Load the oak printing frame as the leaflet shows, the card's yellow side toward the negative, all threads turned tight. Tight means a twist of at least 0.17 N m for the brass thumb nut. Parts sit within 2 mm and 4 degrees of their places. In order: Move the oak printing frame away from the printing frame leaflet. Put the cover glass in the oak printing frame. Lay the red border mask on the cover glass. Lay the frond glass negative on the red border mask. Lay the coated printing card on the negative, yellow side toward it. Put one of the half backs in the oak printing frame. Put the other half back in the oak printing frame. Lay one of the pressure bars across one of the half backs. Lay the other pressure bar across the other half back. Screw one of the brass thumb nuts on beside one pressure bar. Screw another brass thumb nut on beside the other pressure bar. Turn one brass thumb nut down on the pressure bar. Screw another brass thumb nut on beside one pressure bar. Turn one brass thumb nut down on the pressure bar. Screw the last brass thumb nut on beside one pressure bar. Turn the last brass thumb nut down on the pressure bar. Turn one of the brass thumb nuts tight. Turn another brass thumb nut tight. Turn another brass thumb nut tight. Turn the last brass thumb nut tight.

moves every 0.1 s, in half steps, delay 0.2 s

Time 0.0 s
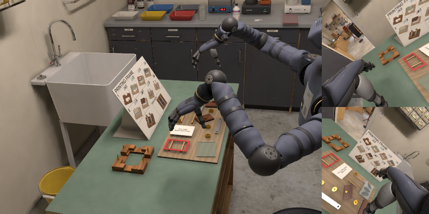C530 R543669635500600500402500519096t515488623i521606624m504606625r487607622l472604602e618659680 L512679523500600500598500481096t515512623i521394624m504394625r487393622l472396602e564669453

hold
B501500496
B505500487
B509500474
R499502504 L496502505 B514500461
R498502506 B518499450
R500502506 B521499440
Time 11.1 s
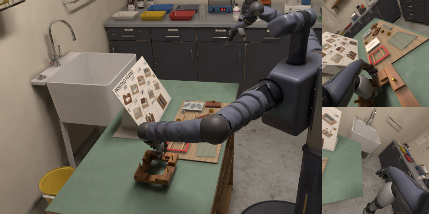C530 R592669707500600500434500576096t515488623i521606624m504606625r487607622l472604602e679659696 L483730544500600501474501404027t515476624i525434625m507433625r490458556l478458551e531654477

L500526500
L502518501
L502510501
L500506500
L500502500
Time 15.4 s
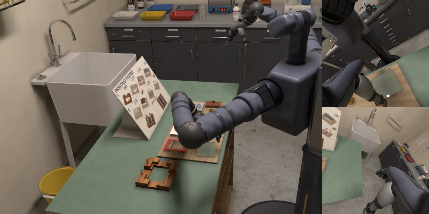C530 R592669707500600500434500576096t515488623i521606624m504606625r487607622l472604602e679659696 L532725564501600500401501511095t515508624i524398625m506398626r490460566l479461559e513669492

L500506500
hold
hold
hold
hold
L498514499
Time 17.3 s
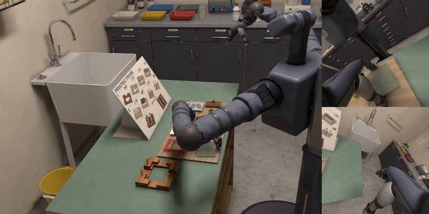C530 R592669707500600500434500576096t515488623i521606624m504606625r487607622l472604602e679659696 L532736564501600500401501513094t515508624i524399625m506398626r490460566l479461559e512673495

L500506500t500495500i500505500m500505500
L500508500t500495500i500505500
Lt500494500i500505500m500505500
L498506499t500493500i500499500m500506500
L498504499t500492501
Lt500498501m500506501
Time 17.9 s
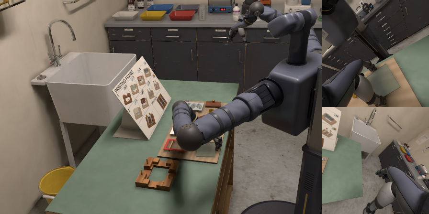C530 R593669707500600500434500576096t515488623i521606624m504606625r487607622l472604602e679659696 L533736564501600500401501513083t515503624i524408625m506401625r490460566l479461559e512673495

Lm500506501
hold
Lt500499500m500505500
Lt500499500m500505500
Lm500505500
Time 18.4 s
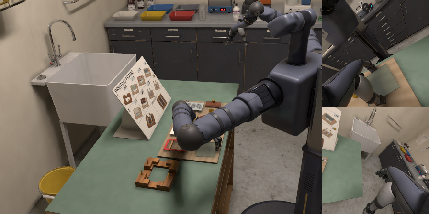C530 R593669707500600500434500576096t515488623i521606624m504606625r487607622l472604602e679659696 L533736564501600500401501513081t515502624i524407625m506407625r490460566l479461559e512673495

Lt500498500i500501500m500501500
Lt500494501i500503500m500503500r500500499
Lt500491501i500504500m500504500r500500497l500500498
hold
Lt501491501m500505501r500500497l500500497
Li500503501r500500497
Lr500500497l500499498
hold
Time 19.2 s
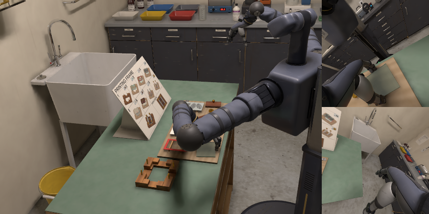C530 R592669707500600500434500576096t515488623i521606624m504606625r487607622l472604602e679659696 L533736564501600500401501513078t515501624i524408625m506408625r490460563l479461557e512673495

hold
L500500500r500499499l500499499
hold
L498498499
L500494500
L500490500
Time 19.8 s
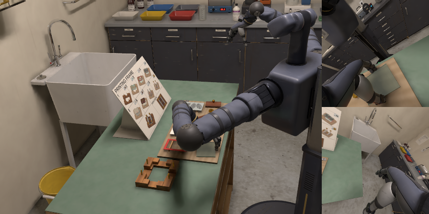C530 R592669707500600500434500576096t515488623i521606624m504606625r487607622l472604602e679659696 L533736564501600500401501513076t515500625i524409626m506409626r490459560l478459554e512673495

L500490500t500494500i500503500m500502499r500499499
L500492500t500494499i500504499m500503499r499499498l500500499
Lt500494499i500504499m500504499l500500498
Lt499499499m500505500r500502507l501502506
Lt499497500i500505500m500505501
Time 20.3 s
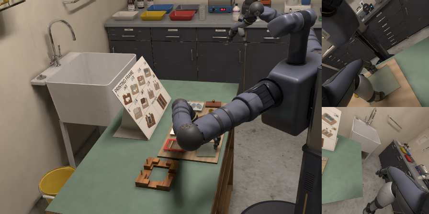C530 R592669707500600500434500576096t515488623i521606624m504606625r487607622l472604602e679659696 L532734564501600500401501513062t516490625i524414626m506414625r490458559l478459554e512673495

Lt500496500i500505500m500504501
Lt500496500i500505500m500505500
Lt500496500i500505500m500505500
Lt500496500i500505500m500505500
Li500505500m500505500
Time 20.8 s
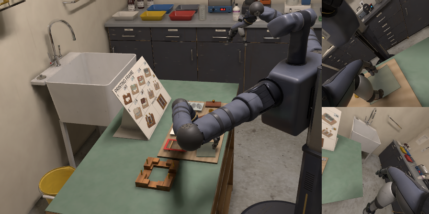C530 R592669707500600500434500576096t515488623i521606624m504606625r487607622l472604602e679659696 L532734564501600500401501513049t515485624i524420625m506421625r490460566l479461560e512673495

Lt500496500i500505500m500505500
Lt500496500i500505500m500505500
Lt500496500i500505500m500505500
Lt500496500i500505500m500505500
Lt500496500i500505500m500505500
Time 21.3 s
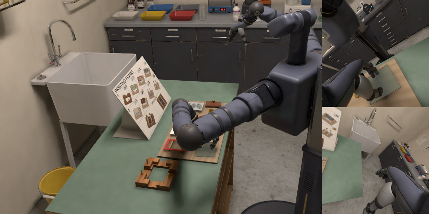C530 R592669707500600500434500576096t515488623i521606624m504606625r487607622l472604602e679659696 L533734564501600500401501513035t515479624i524428625m506430625r490460566l479461560e512673495

Lt500496500i500505500m500505500
Lt500496500i500505500m500505500
Lt500496500i500505500m500505500
Lt500495500i500505500m500505500
Lt500495500i500505500m500505500
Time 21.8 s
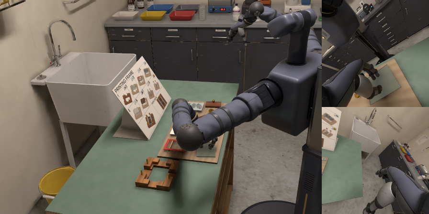C530 R592669707500600500434500576096t515488623i521606624m504606625r487607622l472604602e679659696 L533734564501600500401501513021t515473624i524436625m506438626r490460566l479461560e512673495

Lt500495500i500505500m500505500
Lt499495500i500505500m500506500
Lt499495500i500505500m500505500
Lt500495500i500505500
Lt500502500i500496500m500492500
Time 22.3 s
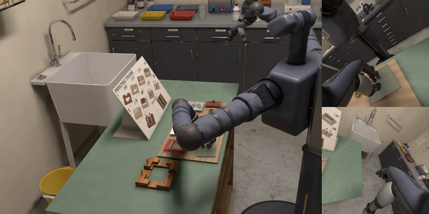C530 R592669707500600500434500576096t515488623i521606624m504606625r487607622l472604602e679659696 L533734564501600500401501513006t515466624i524444626m506446626r490460566l479461560e512673495

Lt500512500i500485500m500483500
Lt500520500i500480501m500478500
Lt500525500i499479500m500479500
Lt500526500i500474500m500476500
Lt500525500i500475500m500474500
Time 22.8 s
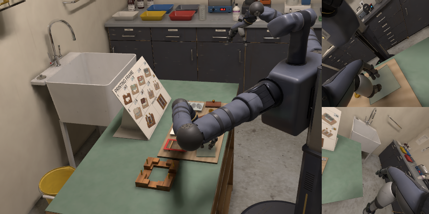C530 R592669707500600500434500576096t515488623i521606624m504606625r487607622l472604602e679659696 L533734564501600500401501513026t515474625i524434626m506432626r490460566l479461560e512673495

Lt500517499i500482499
Lt500508499i500490499
Li500496499m500497499
L500506500
L500510500
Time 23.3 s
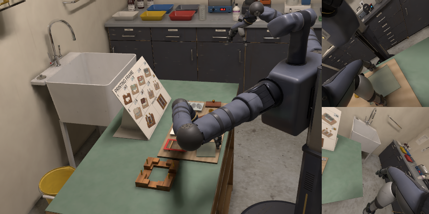C530 R592669707500600500434500576096t515488623i521606624m504606625r487607622l472604602e679659696 L533734564501600500401501513091t515506624i524401626m506400626r490460566l479461560e512673495

L500512500
L498510499
L498506499
L500502500
hold
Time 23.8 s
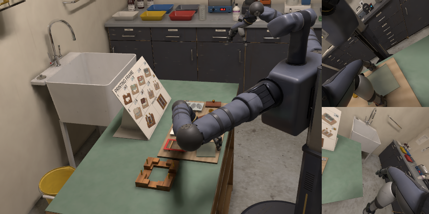C530 R592669707500600500434500576096t515488623i521606624m504606625r487607622l472604602e679659696 L532736564501600500401501513093t515507624i524400625m506399625r490460566l479461560e512673495

hold
Lt500495500i500505500m500506500
hold
Lt500495500i500505500m500506500
Lt500495500i500505500m500506500
Lt500494500i500505500m500506500
Lt500494500i500505500m500505500
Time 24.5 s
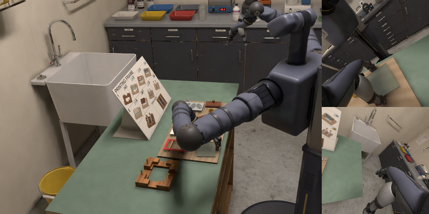C530 R592669707500600500434500576096t515488623i521606624m504606625r487607622l472604602e679659696 L532736564501600500401501513083t515503624i524405625m506404625r490460566l479461560e512673495

Lt500497500i500501500m500501500
Lt500493501i500503500m500503500r500499499l500500499
Lt500492501r500500497l500500497
Lt501490501i500505500m500505500
Lr500500497l501500497
Lr500500497
Lr500500497l501499498
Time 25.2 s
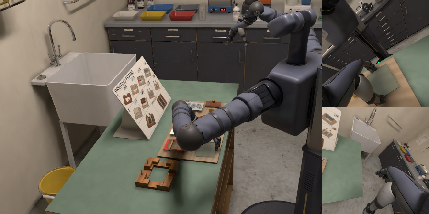C530 R592669707500600500434500576096t515488623i521606624m504606625r487607622l472604602e679659696 L532736564501600500401501513076t515499624i524409625m506409625r490460563l479461557e512673495

Lr500500497l500500498
hold
L501502496500496500500r500499498l500499498
L503502488500488500500
L505502481500484500500
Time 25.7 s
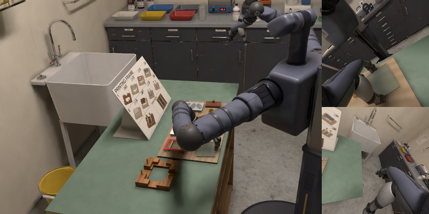C530 R592669707500600500434500576096t515488623i521606624m504606625r487607622l472604602e679659696 L532736564501600500401501513075t515499624i524409625m506409625r490460559l479461554e512673495

L508502477500484500500r499499499l500499499
L508502477500482500500
L506504477500482500500
L506504477498482499500t502492500i500504500m500504500r500499500
L506504477499482498500
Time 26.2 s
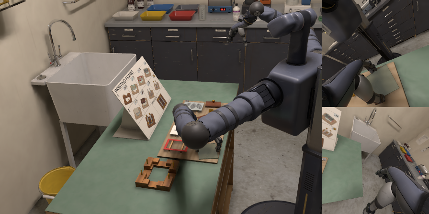C530 R592669707500600500434500576096t515488623i521606624m504606625r487607622l472604602e679659696 L534736560501600501400501498071t513497624i524411625m506411625r490459557l478459552e516667489

L506504477501482498500
L506506477500482500500
L508506477498482499500
L506506477498482499500
L506506477500482500500
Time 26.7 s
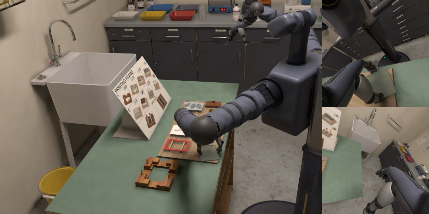C530 R592669707500600500434500576096t515488623i521606624m504606625r487607622l472604602e679659696 L535736554501600501402501482066t512494624i524414625m506412625r490458557l478459552e522659483

L507506475501482498500
L507506475499484498500
L506506477498484499500
L505506481500486500500
L504506485500488500500
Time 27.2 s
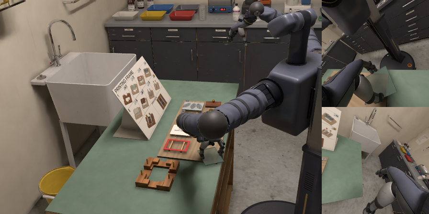C530 R592669707500600500434500576096t515488623i521606624m504606625r487607622l472604602e679659696 L537736549501600501406501467066t512493624i524414625m506412625r490458557l478459552e529651478

L503506488
hold
hold
hold
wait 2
L502506492
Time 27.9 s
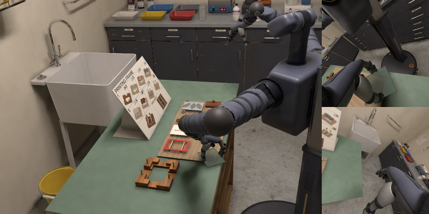C530 R592669707500600500434500576096t515488623i521606624m504606625r487607622l472604602e679659696 L538736547501600501408501460065t512493624i524414625m506412625r490458557l478459552e534647476

L504506487
L505506483
L505506483
L502506484
L501506488
L500506492
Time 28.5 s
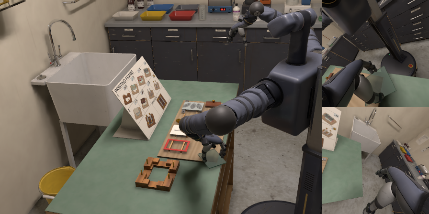C530 R592669707500600500434500576096t515488623i521606624m504606625r487607622l472604602e679659696 L538736544501600501408501460065t512493624i524414625m506412625r490458557l478459552e536645476

L502506494
hold
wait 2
L501498496t503498501i500499501m501502501l500500501
L501492498t503505502i500495502m501496501r500502503l501501503
L496490505499498498500t502513501i500487501m500489501r500502507l500501503
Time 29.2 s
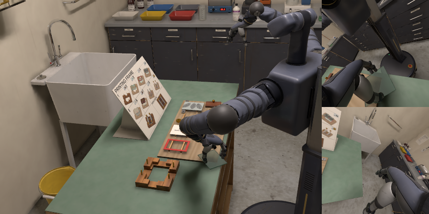C530 R592669707500600500434500576096t515488623i521606624m504606625r487607622l472604602e679659696 L538736543501600501408501460065t512492624i524414625m506412625r490458557l478459552e537644475

L493494510t500515499i500490500m500487500r500500505l500502505
L492498514500498500500i500491498r500500504l500501504
L494500513i500496499l501501504
L496500507r500500502
Lr500500501
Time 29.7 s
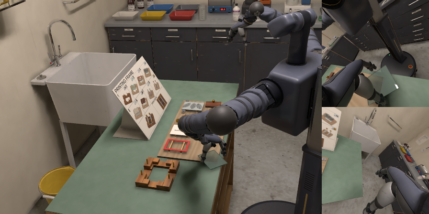C530 R592669707500600500434500576096t515488623i521606624m504606625r487607622l472604602e679659696 L537734545502600500409502459092t515507625i524401626m506399626r490459564l478461558e536645475

hold
hold
hold
L502508499
L503516497500502500500
L501518498
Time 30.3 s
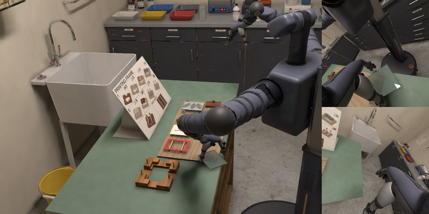C530 R592669707500600500434500576096t515488623i521606624m504606625r487607622l472604602e679659696 L537734546501600501409501459095t515508624i524398625m506399626r490460566l479461560e535646476

L500514500
hold
hold
hold
Lt500495500i500505500m500504500
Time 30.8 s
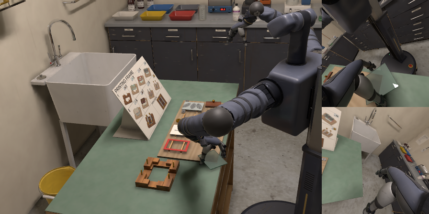C530 R592669707500600500434500576096t515488623i521606624m504606625r487607622l472604602e679659696 L537738545501600501409502460095t515508624i524398625m506399626r490460566l479461560e533647477

hold
Lt500496500i500504500m500504500
Lt500496500i500504500m500504500
Lt500495500i500504500m500504500
Li500504500m500504500
Lt500501500i500499500m500505500
Lt500496501i500501501m500501500
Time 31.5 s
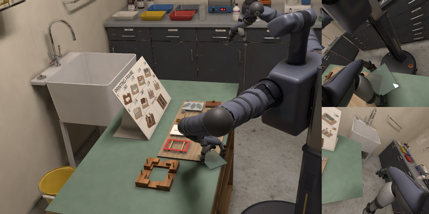C530 R592669707500600500434500576096t515488623i521606624m504606625r487607622l472604602e679659696 L537738545501600501408501460081t515501624i524406625m506405626r490460566l479461560e533647476

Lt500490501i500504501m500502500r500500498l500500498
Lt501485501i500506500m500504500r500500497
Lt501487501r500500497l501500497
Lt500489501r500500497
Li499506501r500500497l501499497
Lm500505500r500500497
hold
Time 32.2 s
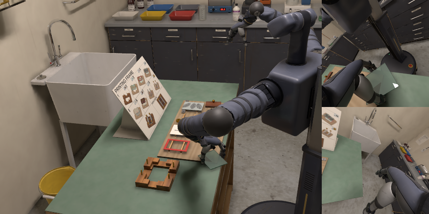C530 R592669707500600500434500576096t515488623i521606624m504606625r487607622l472604602e679659696 L537738545501600501408501460079t515500625i524406625m506406626r490460562l479461556e533647476

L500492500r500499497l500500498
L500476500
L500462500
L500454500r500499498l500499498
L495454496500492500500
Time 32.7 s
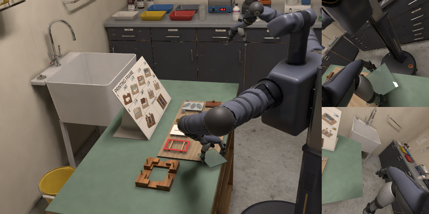C530 R592669707500600500434500576096t515488623i521606624m504606625r487607622l472604602e679659696 L537734545501600501408502460079t515500625i524406626m506406626r490459558l479460553e534646476

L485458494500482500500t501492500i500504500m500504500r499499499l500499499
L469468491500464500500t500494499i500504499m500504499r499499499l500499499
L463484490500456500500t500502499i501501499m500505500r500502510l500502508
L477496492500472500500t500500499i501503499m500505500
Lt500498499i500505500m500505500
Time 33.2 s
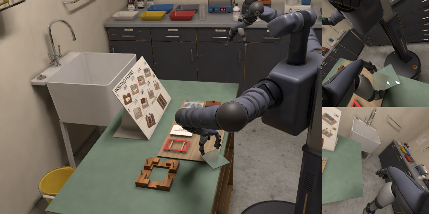C530 R592669707500600500434500576096t515488623i521606624m504606625r487607622l472604602e679659696 L532724544501600501418501443057t515486625i523415626m506413625r490458556l478459551e543641473

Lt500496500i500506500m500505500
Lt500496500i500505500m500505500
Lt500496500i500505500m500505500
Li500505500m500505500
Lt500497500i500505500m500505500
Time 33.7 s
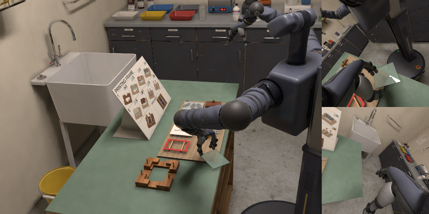C530 R592669707500600500434500576096t515488623i521606624m504606625r487607622l472604602e679659696 L531724543501600501422501437048t515484624i524421625m506421625r490460566l478461559e546640472

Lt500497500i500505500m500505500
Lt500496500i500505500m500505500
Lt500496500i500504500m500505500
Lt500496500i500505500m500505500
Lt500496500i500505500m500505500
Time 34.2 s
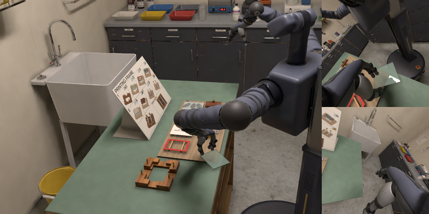C530 R592669707500600500434500576096t515488623i521606624m504606625r487607622l472604602e679659696 L531724543501600501422501437035t515479624i524429625m506430625r490460566l478461559e546640472

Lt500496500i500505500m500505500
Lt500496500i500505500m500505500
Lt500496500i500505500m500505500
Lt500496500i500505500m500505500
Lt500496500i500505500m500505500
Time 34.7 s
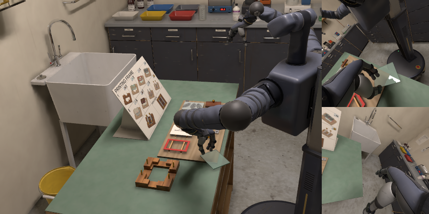C530 R592669707500600500434500576096t515488623i521606624m504606625r487607622l472604602e679659696 L531724543501600501422501437021t515473624i524437625m506438625r490460566l478461559e546640472

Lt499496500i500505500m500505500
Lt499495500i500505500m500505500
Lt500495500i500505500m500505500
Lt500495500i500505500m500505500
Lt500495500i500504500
